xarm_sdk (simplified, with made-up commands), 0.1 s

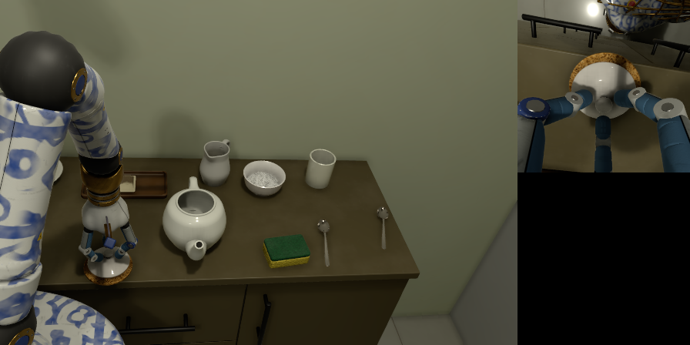R 181 320 52, 0 0 -100, -93 36 0, 28, tips 0 -22 146, 19 10 146, -19 10 146. Camera 263 -436 891, 21 75 -63, 98 -16 13
arm.set_servo_cartesian([180.8, 319.8, 51.9, 179.9, -0.1, -111.4])
arm.set_gripper_position(165)
arm.move_thumb(0.0, -22.4, 146.0)
arm.move_index(18.7, 10.5, 146.0)
arm.move_middle(-18.9, 10.1, 146.2)

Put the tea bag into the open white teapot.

arm.set_servo_cartesian([180.7, 326.4, 76.1, 179.9, -0.1, -111.1])
arm.set_gripper_position(341)
arm.move_thumb(0.0, -37.6, 146.5)
arm.move_index(32.3, 18.6, 146.5)
arm.move_middle(-32.6, 18.3, 146.7)
